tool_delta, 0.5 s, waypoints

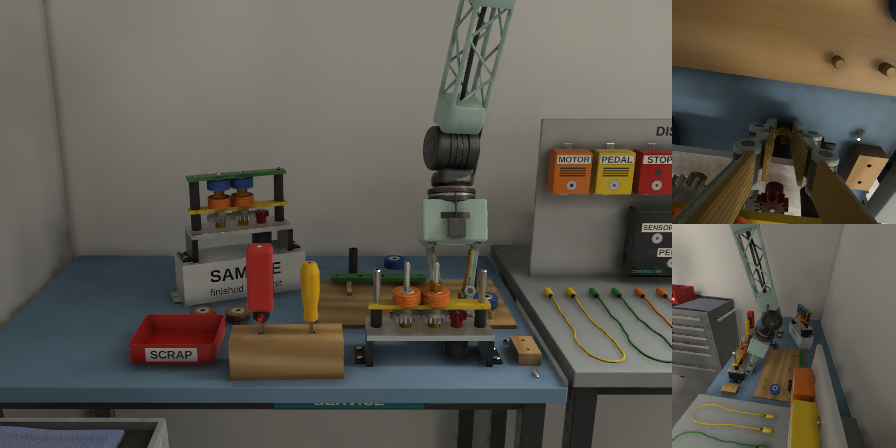R 217 564 1199, 0 94 -34, 100 0 0, 20. Camera 563, 0 29 96, 100 0 0

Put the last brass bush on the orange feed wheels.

R512500467500500500490
